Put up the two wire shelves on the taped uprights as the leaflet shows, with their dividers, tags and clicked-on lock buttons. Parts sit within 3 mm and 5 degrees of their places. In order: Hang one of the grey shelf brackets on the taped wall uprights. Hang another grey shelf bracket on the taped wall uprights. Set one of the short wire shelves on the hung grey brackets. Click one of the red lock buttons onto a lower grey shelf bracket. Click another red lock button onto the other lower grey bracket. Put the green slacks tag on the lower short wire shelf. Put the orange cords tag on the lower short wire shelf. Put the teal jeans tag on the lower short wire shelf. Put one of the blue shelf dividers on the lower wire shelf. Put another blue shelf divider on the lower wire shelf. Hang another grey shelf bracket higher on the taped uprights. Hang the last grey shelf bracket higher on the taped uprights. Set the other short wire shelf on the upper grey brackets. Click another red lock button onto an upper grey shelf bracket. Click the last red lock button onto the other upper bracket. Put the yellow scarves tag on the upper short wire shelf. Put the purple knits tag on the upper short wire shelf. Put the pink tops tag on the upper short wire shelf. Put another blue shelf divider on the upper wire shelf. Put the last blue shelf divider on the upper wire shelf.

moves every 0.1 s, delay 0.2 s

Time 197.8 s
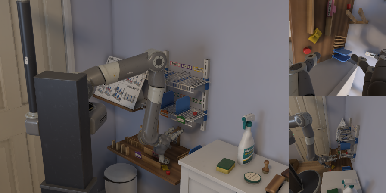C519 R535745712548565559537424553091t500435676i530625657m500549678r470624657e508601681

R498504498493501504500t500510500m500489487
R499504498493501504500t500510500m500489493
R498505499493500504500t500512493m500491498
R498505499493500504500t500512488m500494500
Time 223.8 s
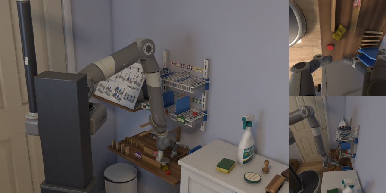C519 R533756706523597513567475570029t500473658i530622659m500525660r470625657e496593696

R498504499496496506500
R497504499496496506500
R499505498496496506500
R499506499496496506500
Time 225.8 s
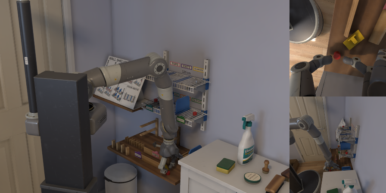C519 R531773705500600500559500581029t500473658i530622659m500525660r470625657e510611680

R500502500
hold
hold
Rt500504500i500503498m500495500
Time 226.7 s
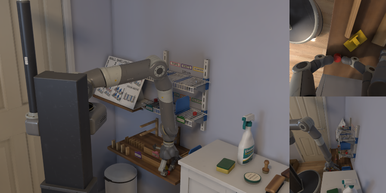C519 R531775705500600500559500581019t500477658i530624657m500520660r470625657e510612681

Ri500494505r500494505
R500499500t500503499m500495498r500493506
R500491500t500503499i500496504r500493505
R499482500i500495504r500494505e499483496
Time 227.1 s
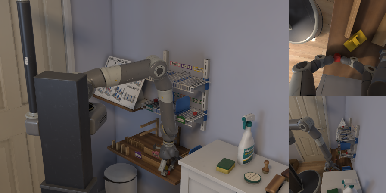C519 R531774705500600500559500581016t500477658i530619661m500517659r470619662e510612681

R500474500500499499500t500504499i500494505m500496499r500495504e497475496
R501466500499497498500t500504498i500494504m500495498r500495504e492468502
R499457502496493495500t500505498i500494504m500493498e481458514
R497450503494489493500t500506497i500495503m500492497r500496502e470452524
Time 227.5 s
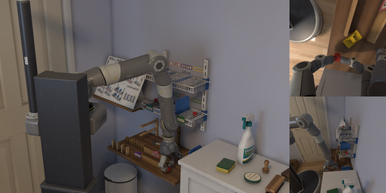C519 R531764704502600500557499582016t500478658i530614666m500517660r470614666e508601680

R495448504493486492500i500494504m500491496r500497502
R494448504493485492500t500507496i500494504m500490495r500495503
R494449504493485492500i500494504m500489495r500494504
R494448504492485491500t500508496i500495503r500494503
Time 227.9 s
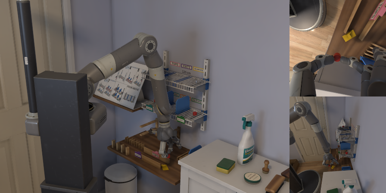C519 R530742706514599493540501592016t500478658i530607670m500517660r470609669e493580691

R494447504492485492500i500496502m500488494r500495503
R495446505493485493500t500509495i500496502m500487493r500495503
R498446503493485495500i500496502r500494503
R499446504493486497500i500495502
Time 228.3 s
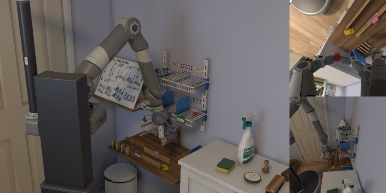C519 R527715708529595488516508598015t500478658i530601674m500517661r470601674e474562695

R502446505493486499500
R504446506494486501500i500496502r500497501
R506447506495487503500
R508448505496488505500
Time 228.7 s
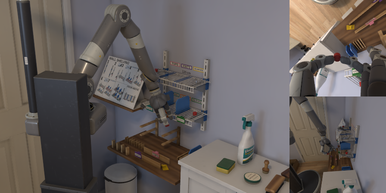C519 R528694709533593486497516599015t500478658i530596676m500517661r470597675e465547682

R508449505497488506500
R509451505499487507500
R509452504500487507500
R510453503501487508500
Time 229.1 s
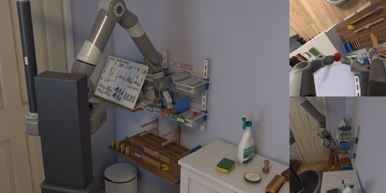C519 R531672711528595489477518596015t500478658i530595676m500517661r470595676e460539668

R511454504502487509500
R513455505503487509500
R518457509504487509500
R524461515504487509500e521507494
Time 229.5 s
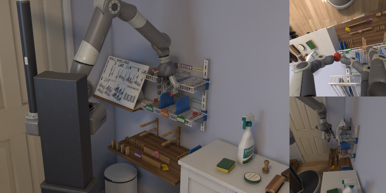C519 R535652713518598496456512589015t500478658i530595677m500517661r470595676e457536659

R533470523503489508500
R540478529503491507500
R541485533503492507500
R539489533502493505500
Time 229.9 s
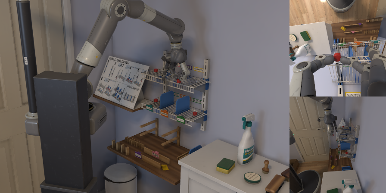C519 R548637722507600504441501581015t500478658i530595677m500517661r470595676e469541660

R536493530501494504500
R533496528501494503500
R528499524500495502500
R521502518500497501500
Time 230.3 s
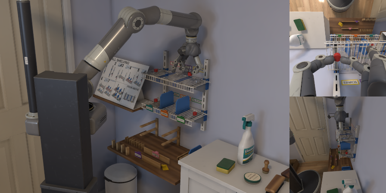C519 R564633735499600506433495574015t500478658i530595677m500517661r470595676e487557670

R513508512
R506513505500499500500
R501512501
hold
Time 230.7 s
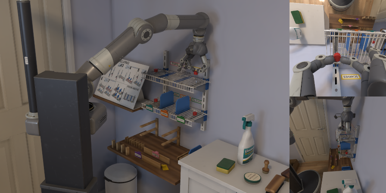C519 R570637740497600505430494571015t500478658i530595677m500517661r470595676e493568677

hold
R500500500
R501505501
R502510502
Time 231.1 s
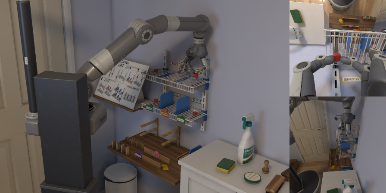C519 R570638740497600505430494571015t500478658i530595677m500517661r470595676e493568677

R503512502
R503512502
R502511502
R500509501
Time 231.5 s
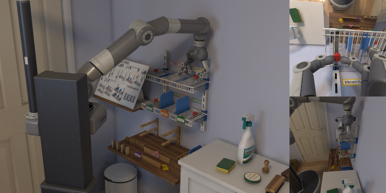C519 R571643741497600505430494572015t500478658i530595677m500517661r470595676e494570678

R500508500
R500507500
R500505500
hold
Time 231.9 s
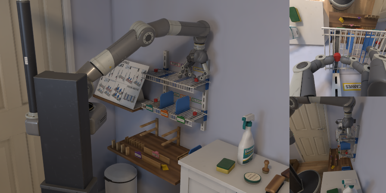C519 R571646741497600505430494572015t500478658i530595677m500517661r470595676e495571678

hold
R500500500t500512494i500502499m500483491r500502499
R500503500t500519488i500505497m500471481r500505498
R500505500t500526482i500504498m500462469r500503499
R500508501t500527482i500501500m500461469r500500501
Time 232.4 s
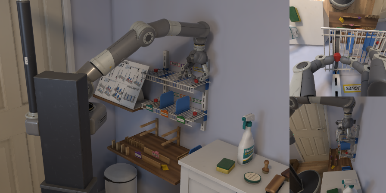C519 R571647741497600505430494572015t500478658i530595676m500517661r470596676e495571677

R500510501i500498501r500497501
R499512501i500497501m500460469
R500515502500500501500i500497501m500460468
R500518502
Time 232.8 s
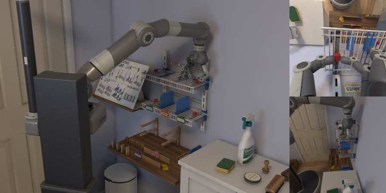C519 R571647741498600506430495572015t500479658i530596676m500518661r470596676e495570677

R499520502r500499501
R499522502
R500524502
hold
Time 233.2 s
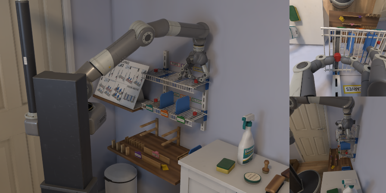C519 R571648741499600506431494572016t500479657i530595676m500518660r470595676e495570677

R500523502499500502500
hold
hold
R500516502
R500509502
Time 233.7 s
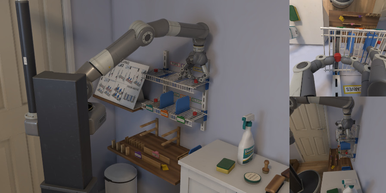C519 R571648741499600507431494572016t500479657i530595676m500519660r470595677e495570677

R500508501
hold
hold
R500506501t500514493m500476487
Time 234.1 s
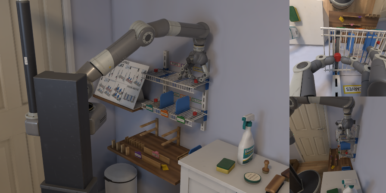C519 R571647741498600506431494572016t500479657i530595676m500518660r470595677e495570677

R500504501t500500499m500499500
R500503501t500498500m500501500
Rt500497500m500503500
Rt500496500m500505500
Rt500494500i500508496m500507500r500509496
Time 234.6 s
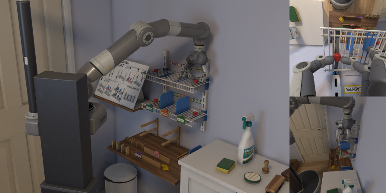C519 R571648741497600506431494572017t500478657i530595676m500519660r470595677e495571677

Rt500495501i500519490r500517491
Rt500498501i500520488m500503500r500523485
R500499500t500499501i500515489r500518487
R500493500i500510492r500512491
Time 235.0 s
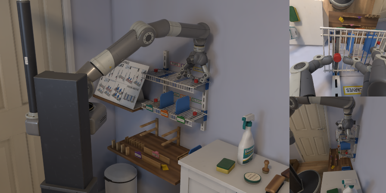C519 R571648741497600506431494572029t500473658i530614666m500525660r470614666e495571677

R499486500i500512490r500507494
R495483497501500499500i500510492r500504496
R491483494501500498500
R483489486502500498500r500505496
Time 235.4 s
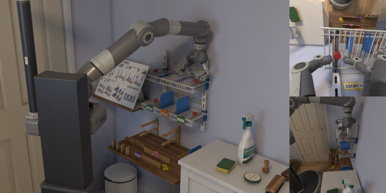C519 R570642740498600507430494572030t500472658i530624658m500525660r470620661e494568676

R475497480503500498500r500505496
R469504475503500498500
R465509473503500498500r500503497
R463515473504501497500
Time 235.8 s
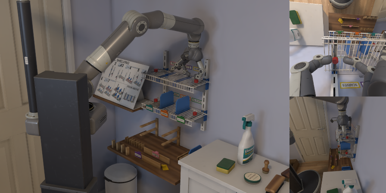C519 R560641733501599510430494571030t500472658i530625657m500525660r470623658e484553666

R463522473504501497500
R465529475503501497500
R471538481503503497500
R478546488503505497500
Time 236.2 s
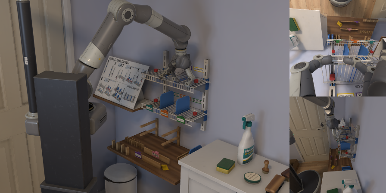C519 R545650722507599516431493572030t500472658i530625657m500525660r470625657e470541656

R484550494504506496500
R488551497504507496500
R489552498504507496500
R490552499504507495500
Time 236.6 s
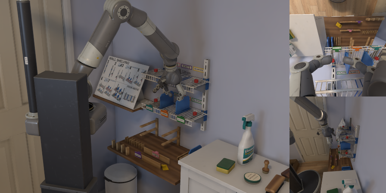C519 R537672719514597520438493578030t500472658i530625657m500525660r470625657e470541656

R491552499505508495500
R491552499506508496500
R491553499506507496500
R491553498506507496500
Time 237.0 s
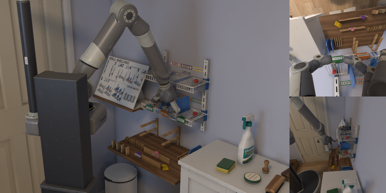C519 R532697718524594525448490585030t500472658i530625657m500525660r470625657e477547664

R491553499506508496500
R492553499506508495500
R493553500506508495500
R494553501506508496500
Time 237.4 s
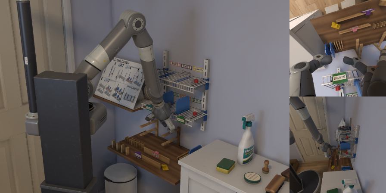C519 R529717718531590530457486589030t500472658i530625657m500525660r470625657e486561678

R494554501506508496500e525554524
R494554502506509495500e525559520
R494554502507508495500e523562517
R495552502506507495500e519562513
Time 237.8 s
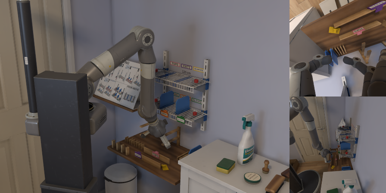C519 R527740718541585533468480592030t500472658i530625657m500525660r470625657e497583688

R495547502505506496500e514557509
R495539502504504498500
R497528502
R499518501
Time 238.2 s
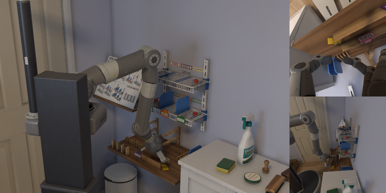C519 R524762719548580535475474593030t500472658i530625657m500525660r470625657e503607692

hold
R499502500
hold
hold
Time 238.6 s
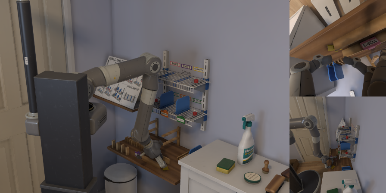C519 R524765720548580536475474593030t500472658i530625657m500525660r470625657e504612693

R500507501500500499500
R499514502
R499516502
R499515501
R499513501
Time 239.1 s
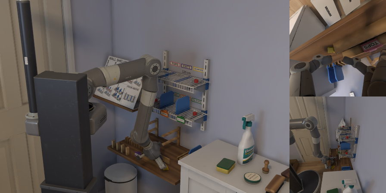C519 R524770720549580536475474593030t500472658i530625657m500525660r470625657e504617694

R498511501
R499506501
hold
hold
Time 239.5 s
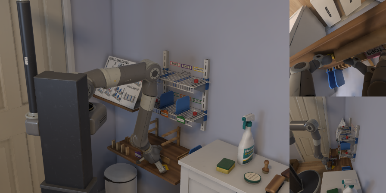C519 R523774721549580536475474593029t500473658i530625657m500525660r470625657e503621695

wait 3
Rt500504500m500495500
hold
Rt500504500m500495500
Rt500503500m500495500
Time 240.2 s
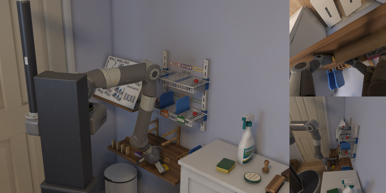C519 R523774721549580535475474593023t500475658i530625657m500522660r470625657e503621695

Rt500503500m500495500
Rt500503500m500495500
Rt500500499m500498498r500499501
Rt500502498i500496503m500493496r500495504
